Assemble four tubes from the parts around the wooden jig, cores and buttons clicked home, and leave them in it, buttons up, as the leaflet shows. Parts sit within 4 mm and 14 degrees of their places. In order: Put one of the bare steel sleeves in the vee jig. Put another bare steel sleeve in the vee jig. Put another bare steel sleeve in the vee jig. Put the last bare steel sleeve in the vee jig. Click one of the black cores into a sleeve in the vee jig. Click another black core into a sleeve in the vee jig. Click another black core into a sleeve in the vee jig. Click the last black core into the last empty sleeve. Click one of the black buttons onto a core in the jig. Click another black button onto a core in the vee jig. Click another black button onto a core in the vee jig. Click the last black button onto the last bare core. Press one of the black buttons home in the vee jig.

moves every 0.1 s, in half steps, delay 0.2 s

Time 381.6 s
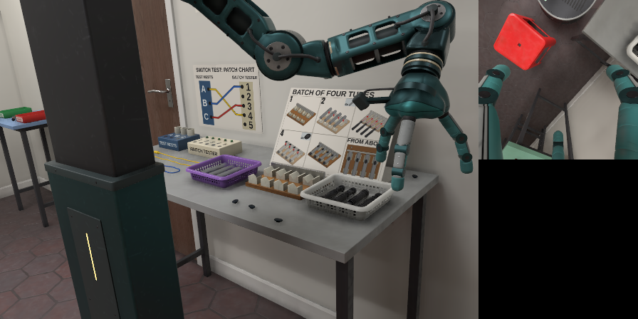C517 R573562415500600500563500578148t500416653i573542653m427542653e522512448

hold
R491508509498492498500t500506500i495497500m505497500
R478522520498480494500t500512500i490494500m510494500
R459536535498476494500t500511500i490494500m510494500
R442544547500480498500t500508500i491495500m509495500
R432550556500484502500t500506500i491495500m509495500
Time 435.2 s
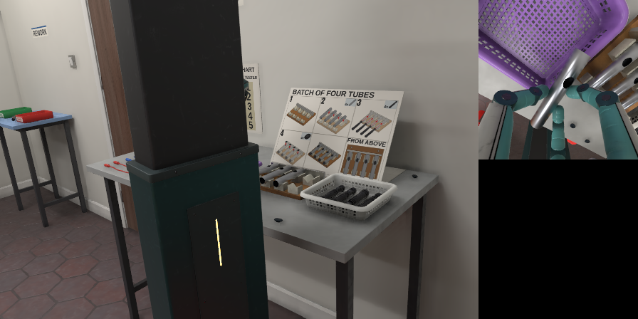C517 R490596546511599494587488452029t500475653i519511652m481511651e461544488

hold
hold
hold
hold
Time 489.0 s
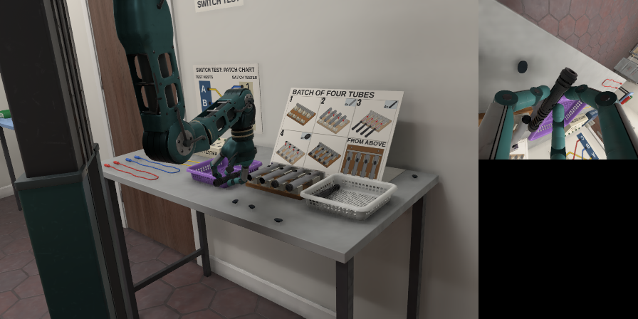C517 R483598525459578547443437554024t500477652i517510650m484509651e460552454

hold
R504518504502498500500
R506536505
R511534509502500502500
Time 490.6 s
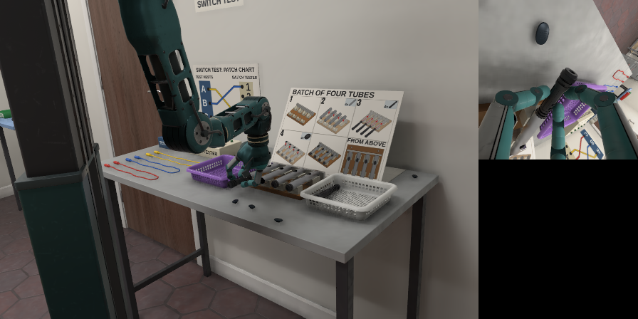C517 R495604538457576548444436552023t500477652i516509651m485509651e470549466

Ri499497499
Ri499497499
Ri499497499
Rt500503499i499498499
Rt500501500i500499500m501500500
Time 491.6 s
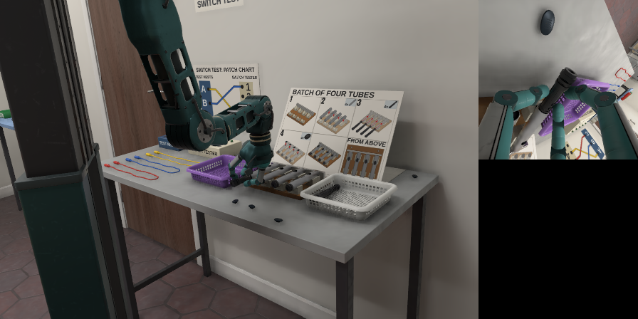C517 R496604539458577548444436552025t500475653i517510651m484509651e471549467

Rt500496500i506504501m493504501
Rt500497500i505503501m494503501
Rt500499500i503502501m496502501
hold
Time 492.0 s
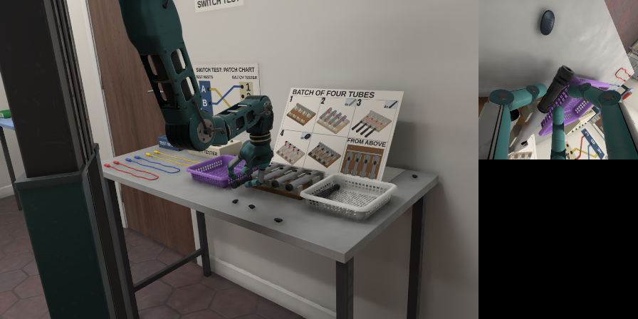C517 R496604539458577548444436552038t500470652i523513652m477513651e471549467

hold
hold
R507484487498498496500
R508470475493494491500t500502500i498499500m501499500
R492476473484484473500t500504500i496498500m503498500
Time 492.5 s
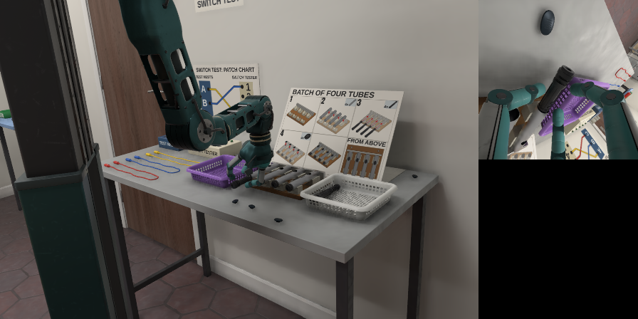C517 R496604539458577548443436552042t500470652i525514652m475515652e471549467

R470490476476472454500t500504500
R454496476473464436500t500504500i496498500m503498500
R450498472476460428500t500504500i496498500m503498500
R452500472482462431500t500504500i496498500
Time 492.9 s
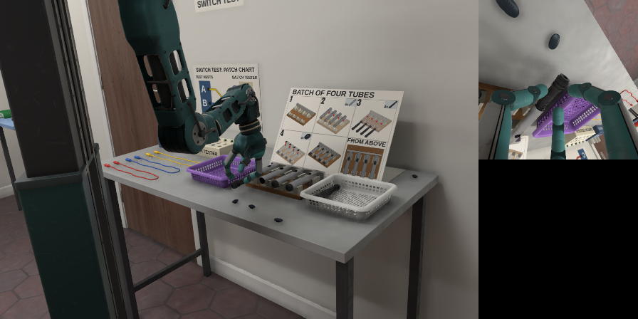C517 R492600532479593528418467547034t500474652i521512652m478513652e464550464

R460504475489466441500t500504500i496498500m503498500
R477522484495476460500t500504500i496498500
R491542493498486480500t500504500i496498500m503498500
R507538507t500504501i496497500m503498501
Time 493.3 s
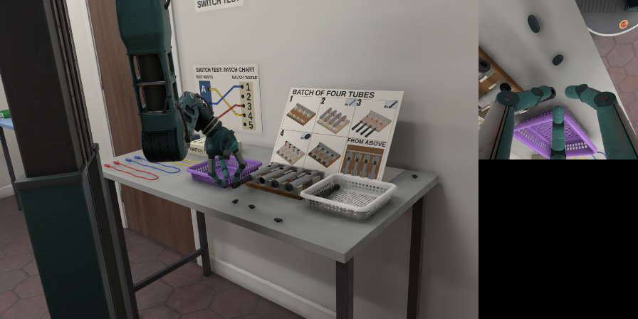C517 R485602526515597518404510527024t500480652i517510652m481511652e458552455

R518520521t500504501i496497500m503498501
R531506534t500505500i495497500m504498500
R537500541500500500500t500506500i495497500m505497500
R542498543t500506500i495497500m505497500
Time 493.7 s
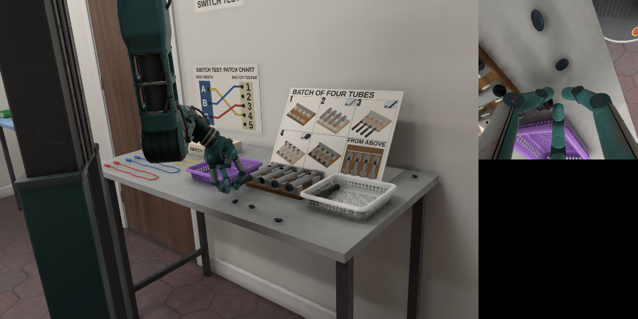C517 R488607530517597519404512524014t500485653i512507653m485509653e458551458

R539498541t500506500i495497500m505497500
R531498532t500506500i495497500m505497500
R520498518t500505500m505497500
R513498513t500504499i497498499m505497500
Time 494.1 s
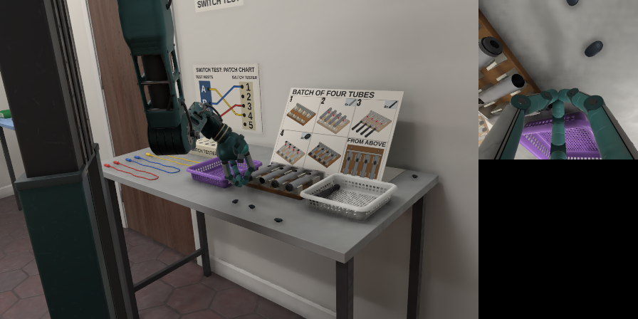C517 R496607538517597518404512524002t500492653i507504653m490506653e460550467

R511498511t500509496i489494494m509495495
R509498509t500518489i478487484m519489486
Rt500526482i469482473m528484475
R509500507t500533475i462478461m535480464
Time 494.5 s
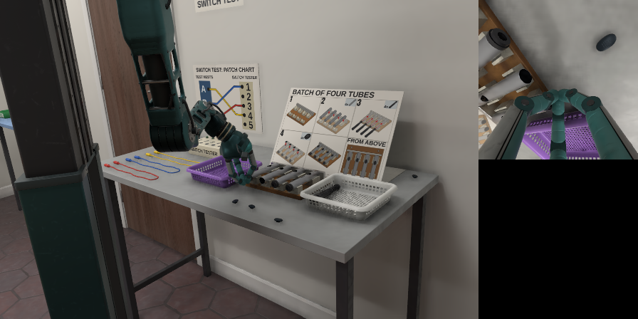C517 R498607540517597518404512524000t500493653i506503654m494504652e461550469

Rt500535472i459477456m538478460
R506498503t500534473i460477457m537479461
R500500496t500525481i469482470m529483473
R491500489t500507494i489493490m510494492
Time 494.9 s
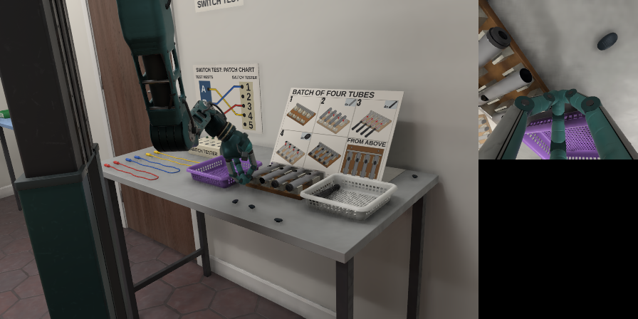C517 R498607540517597518404512524000t500494653i505503653m495503651e461550469

R487502483t500493499i505503499m495503500
R485496483t500492500i507504500m493504501
R487476487
R495454490500502500500
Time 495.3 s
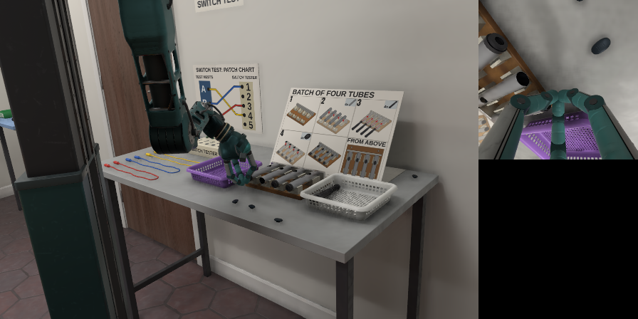C517 R496607537517597519404512525004t500489652i509505652m491505651e460550465

R523448484498508502500t500493500i506504500m494504500
R554456474495516506500t500488500i510506500m490506500
R583474463493524509500t500488500i511506500m489506500
R599490458491528511500
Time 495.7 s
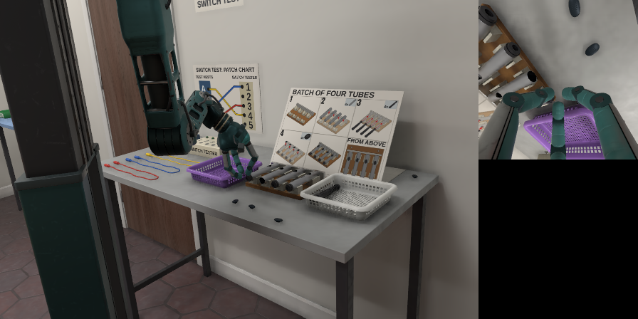C517 R500597534516597516405511530022t500480652i516509652m484509652e461550465

R605498455491528511500
R605498455491530511500
R605500455491530511500
R605500455493528511500
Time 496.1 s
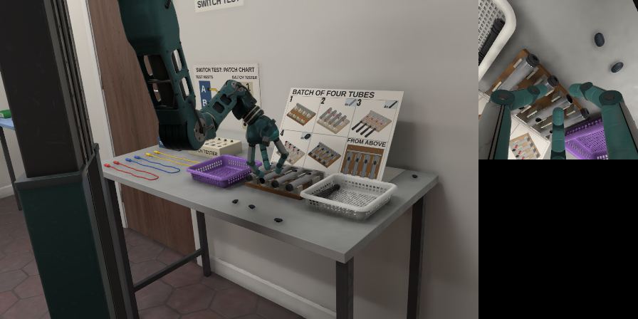C517 R522596524510599507413505549038t500472652i524514652m476514652e469548471

R605500457495528510500
R599502458495526510500
R577502466495520508500
R554502476496514504500
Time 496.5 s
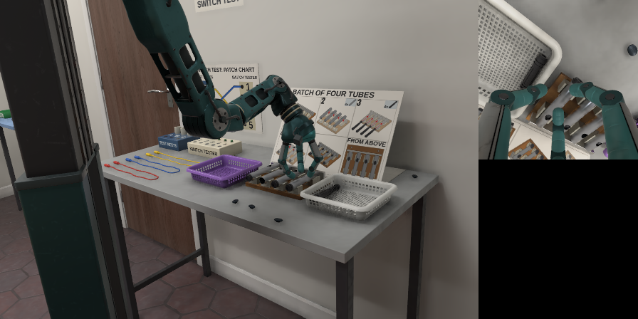C517 R543596514502600502424500565039t500472652i524514652m476514652e483543477

R527500490498508502500
hold
hold
R498500500500500498500
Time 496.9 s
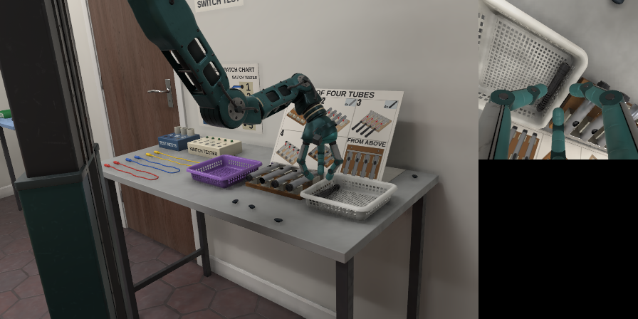C517 R551596511499600500429499570039t500472652i524514652m476514652e490540479

R500502500502500500500
R508516497511500509500
R516530497519500516500
R518538497522500520500
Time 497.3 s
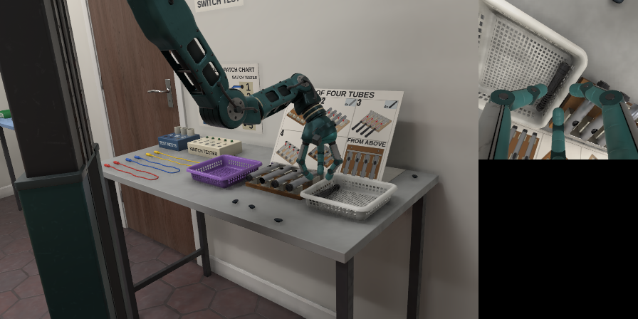C517 R550597511498600502429498570039t500472652i524514652m476514652e490540479

R516538497520498518500
R510534497513498513500
R502530500506500505500
R502522498
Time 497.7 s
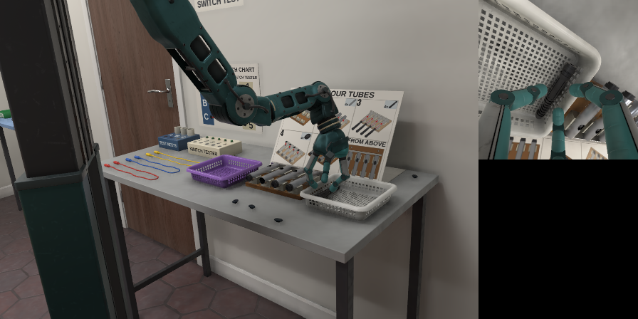C517 R554605511483597516430477568039t500472652i524514652m476514652e497538477

R505514494
R511506489
R515502487
R513492489
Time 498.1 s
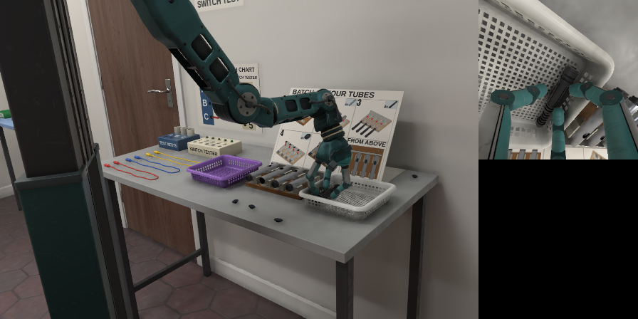C517 R554609510483597517431476568039t500472652i524514652m476514652e497537476

R509482491
R507470493
R504464496
R502474498
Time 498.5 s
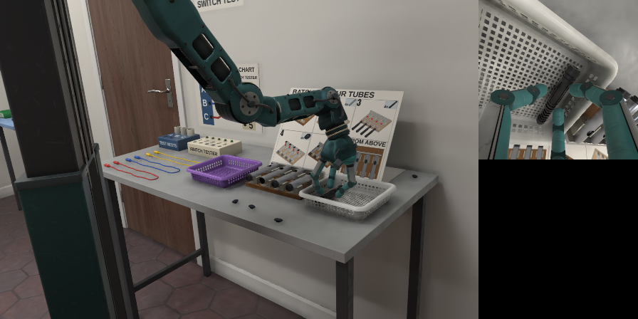C517 R557605508483597517431476568039t500472652i524514652m476514652e499537475

R500490498
hold
hold
hold
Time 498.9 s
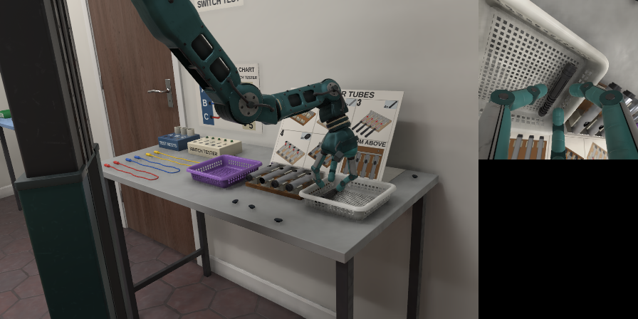C517 R557602507483597517431476568039t500472652i524514652m476514652e498537475

hold
hold
hold
R489480507491500491500
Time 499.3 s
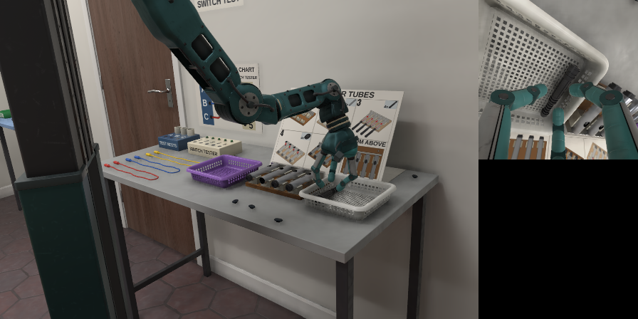C517 R557602507483597517431476568039t500472652i524514652m476514652e498537475

R477464512482500481500
R469470515476500476500
R471484514476500478500
R481496510485500485500
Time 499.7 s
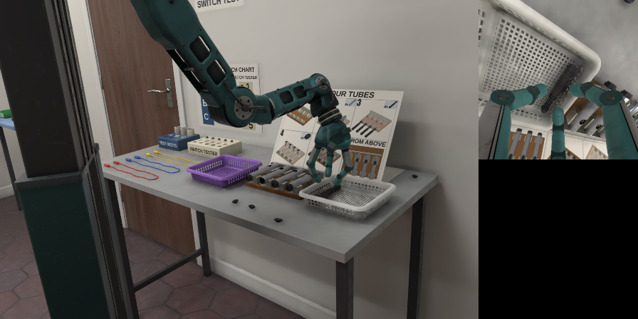C517 R554597509495600507429491570039t500472652i524514652m476514652e492540477

hold
hold
hold
R504512500511500513500
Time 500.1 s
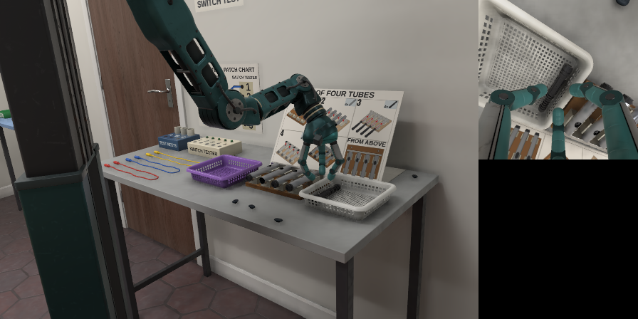C517 R551596510501600500429501570039t500472652i524514652m476514652e489541478

R506526500522500524500
R510534497529498530500
R510538497531498532500
R508540497524500524500
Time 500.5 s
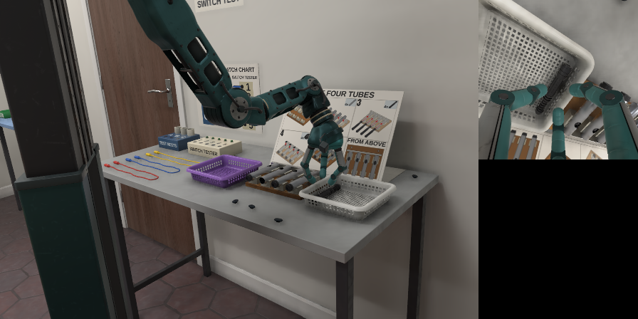C517 R552601510487598513429482568039t500472652i524514652m476514652e494539476

R506536498513500513500
R504526496
R507516493
R507512493491500491500
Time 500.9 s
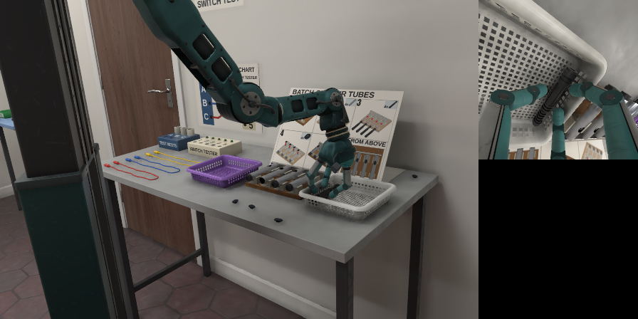C517 R553608510475594524432465565039t500472652i524514652m476514652e500537475

R505510494484500481500
R498510500480500478500
R492508505480502480500t500502500i498499500m502499500
R495506506487502487500t500507500i493496500m507496500
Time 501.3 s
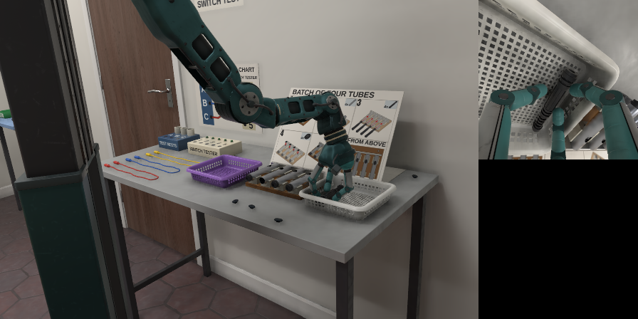C517 R555611509485598515429479567038t500473652i524514652m476514652e497538476

Rt500504500i498499500m502499500
Rt500503499i495497498m505497498
R500500500500498500500t500503499i495497498m505497498
hold
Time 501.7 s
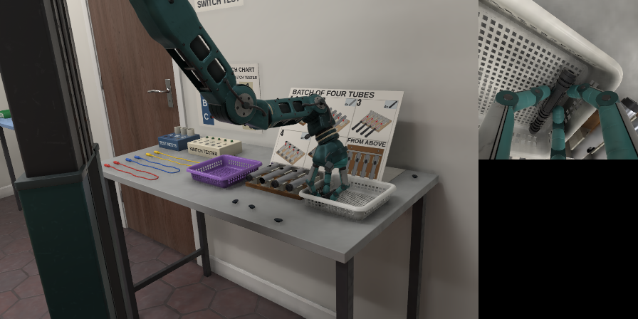C517 R554611509491599509429487569030t500477652i520512652m479512652e495538478

R498500500500500500500
Rt500504499i497498499m503498499
R500498500
R500486500
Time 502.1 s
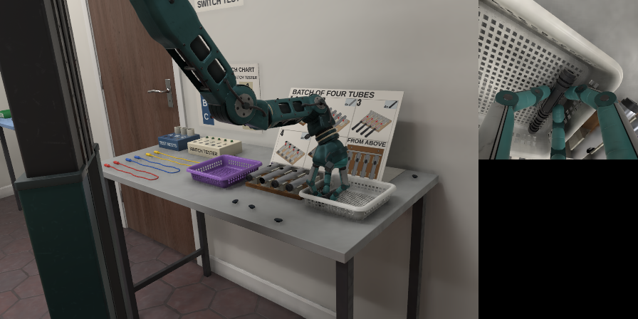C517 R554611509491599509429487569024t500477652i517510651m483510651e495538478

R500472500
R500454500
R500440500
R500440500
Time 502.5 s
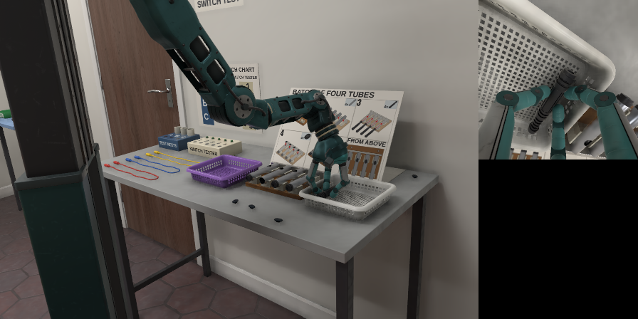C517 R554607509491599509429487569024t500477652i516509651m483510651e494539477

R500454500
R500474500
hold
hold
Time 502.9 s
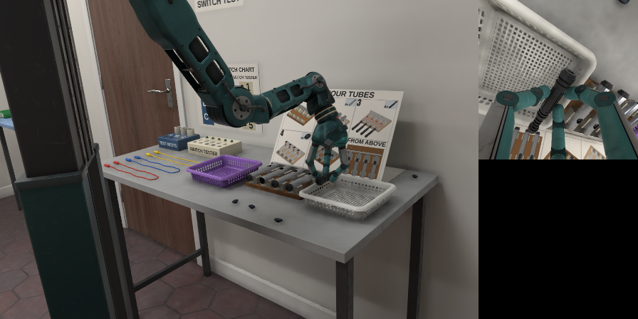C517 R554596509491599509429487569024t500477652i516509651m483510651e494539477

hold
B496500500
B483500500
B468500500
B456500500
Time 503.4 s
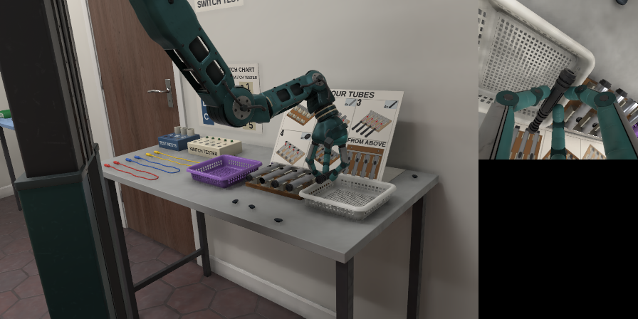C517 R553596509490599509429487569024t500477652i516509651m483510651e491539476

B453500500
B459500501
B473500501
hold
